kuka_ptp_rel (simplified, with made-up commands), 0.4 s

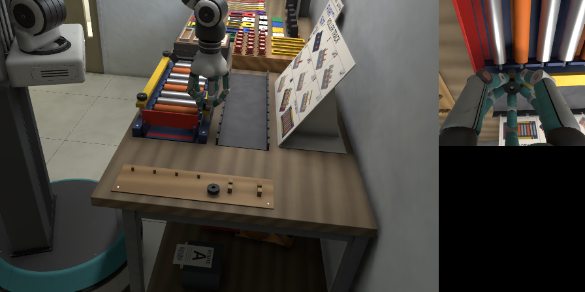R joints 33 24 106 0 49 -45, 492 -281 895, 0 0 -100, 98 20 0, 27, tips 0 -21 147, 20 -7 147, 13 18 148, -12 17 147, -20 -6 147. Torso joints 609. Base. Camera 221 -1242 1425, 26 78 -56, 96 -27 6

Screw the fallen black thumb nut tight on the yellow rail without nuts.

PTP_REL {A1 -0.05, A2 -0.05, A3 0.02, A4 -0.04, A5 0.08, A6 7.58}
GRIP(8.4)
SET_thumb({thumb_x 0.0, thumb_y 14.0, thumb_z -9.8})
SET_index({index_x -21.6, index_y 6.8, index_z -14.9})
SET_middle({middle_x -14.7, middle_y -19.6, middle_z -15.8})
SET_ring({ring_x 12.9, ring_y -17.6, ring_z -14.8})
SET_little({little_x 21.4, little_y 7.7, little_z -16.1})
